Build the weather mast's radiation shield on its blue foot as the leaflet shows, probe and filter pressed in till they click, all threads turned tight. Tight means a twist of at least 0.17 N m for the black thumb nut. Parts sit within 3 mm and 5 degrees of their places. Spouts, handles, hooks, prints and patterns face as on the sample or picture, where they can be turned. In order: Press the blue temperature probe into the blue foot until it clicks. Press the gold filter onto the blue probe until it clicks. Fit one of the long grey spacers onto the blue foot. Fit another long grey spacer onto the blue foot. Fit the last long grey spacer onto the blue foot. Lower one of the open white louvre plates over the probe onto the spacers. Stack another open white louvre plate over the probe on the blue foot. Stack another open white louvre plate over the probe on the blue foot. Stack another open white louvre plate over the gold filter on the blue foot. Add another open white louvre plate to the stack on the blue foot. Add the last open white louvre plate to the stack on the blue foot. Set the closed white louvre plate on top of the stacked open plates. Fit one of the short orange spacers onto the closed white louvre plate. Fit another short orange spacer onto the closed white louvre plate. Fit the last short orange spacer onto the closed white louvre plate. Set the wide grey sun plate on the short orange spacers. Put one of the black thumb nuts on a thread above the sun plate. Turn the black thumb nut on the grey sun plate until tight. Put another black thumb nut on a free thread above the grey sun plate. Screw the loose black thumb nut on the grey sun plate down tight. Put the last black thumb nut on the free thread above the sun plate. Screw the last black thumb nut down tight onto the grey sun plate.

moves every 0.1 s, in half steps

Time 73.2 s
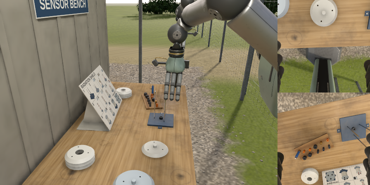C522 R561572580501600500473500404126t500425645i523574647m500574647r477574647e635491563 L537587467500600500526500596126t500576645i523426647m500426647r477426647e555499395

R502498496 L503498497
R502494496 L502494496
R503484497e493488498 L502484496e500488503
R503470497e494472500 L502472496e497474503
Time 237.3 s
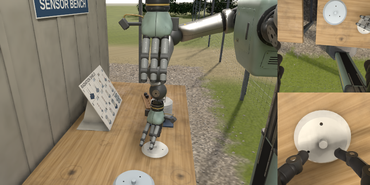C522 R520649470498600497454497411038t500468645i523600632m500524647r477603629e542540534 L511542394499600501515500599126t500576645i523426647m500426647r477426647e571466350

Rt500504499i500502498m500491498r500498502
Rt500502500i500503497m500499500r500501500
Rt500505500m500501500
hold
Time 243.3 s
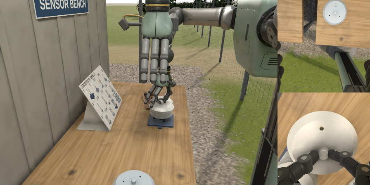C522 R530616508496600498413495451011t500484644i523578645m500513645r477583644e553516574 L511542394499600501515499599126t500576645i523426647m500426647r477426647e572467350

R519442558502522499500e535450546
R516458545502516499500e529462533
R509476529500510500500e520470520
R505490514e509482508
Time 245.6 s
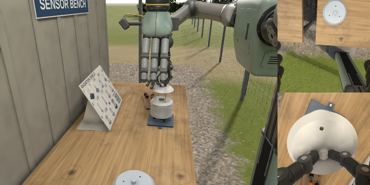C522 R533608542496600497408496461011t500484644i523578645m500513645r477583644e578508598 L511542394499600501515500599126t500576645i523426647m500426647r477426647e571467350

R501506502
R502508499
R502508499
R503510500
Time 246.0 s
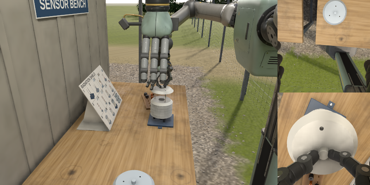C522 R533610543496600498408496461011t500484644i523578645m500513645r477583644e577509598 L511542394499600501515500599126t500576645i523426647m500426647r477426647e571467350

R503510500500500500500
hold
hold
hold
hold
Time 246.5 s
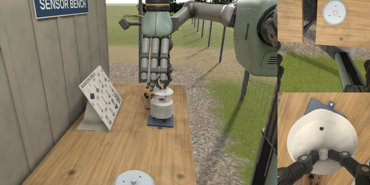C522 R533612543497600498408496461011t500484644i523578645m500513645r477583644e577510598 L511542394499600501515500599126t500576645i523426647m500426647r477426647e571467350

hold
hold
R502498499
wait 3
R503512500
R503528500
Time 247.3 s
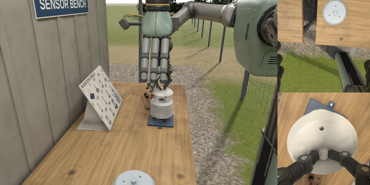C522 R533614542497600497408496461011t500484644i523578645m500513645r477583644e577510597 L511542394499600501515500599126t500576645i523426647m500426647r477426647e571467350

R503542500
R503546500
R503536500e490512495
R503522500
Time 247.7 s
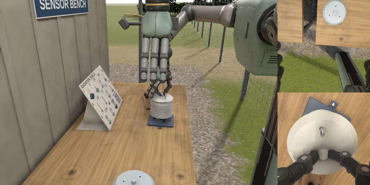C522 R533622542497600497408496461011t500484644i523578645m500513645r477583644e575515596 L511542394499600501515500599126t500576645i523426647m500426647r477426647e571466349

R503508500
R503504500
hold
hold
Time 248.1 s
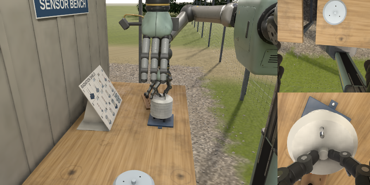C522 R533623542497600498408496461011t500484644i523578645m500513645r477583644e574515596 L511542394499600501515500599126t500576645i523426647m500426647r477426647e571466349

R503500500t500514494m500479491
R503502500t500505498m500493497
Rt500499500m500499500
R503500500m500501500
R503488500t500499500
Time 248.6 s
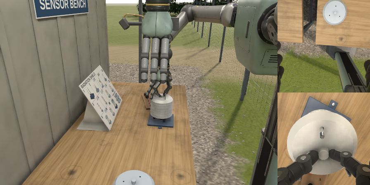C522 R533624542496600498408496461014t500483644i523578645m500515646r477583644e574515596 L511542394499600501515500599126t500576645i523426647m500426647r477426647e571466349

R503474500m500499499
R501454507t500499500i500502499m500501499r500501499
R502444517t500499500
R497452542t500499500i500503499r500503499
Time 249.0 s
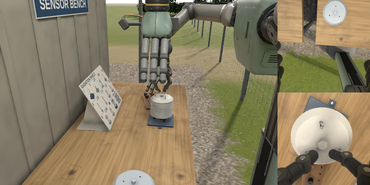C522 R533615544496600497408496461016t500482644i523579644m500516645r477583643e577511598 L511542394499600501515500599126t500576645i523426647m500426647r477426647e571466349

R494472572t500498500i500511494m500502501r500511493
R490494594i500514492m500502501r500512492e544494525
R488512601500498500500i500514492m500502501r500511492
R488524601500496500500t500499501i500511492m500502501r500510492
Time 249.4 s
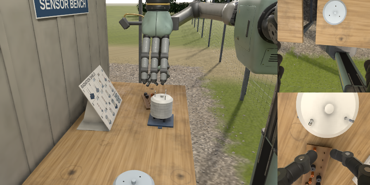C522 R531613562497600497408496460019t500480644i523592637m500518646r477592638e587510604 L511542394499600501515500599126t500576645i523426647m500426647r477426647e571465349

R489532600500494500500t500499501i500509493r500508494
R488536596501490502500i500507494
R491540593503490500500r500504497
R491546590503490500500r500504497e496512498
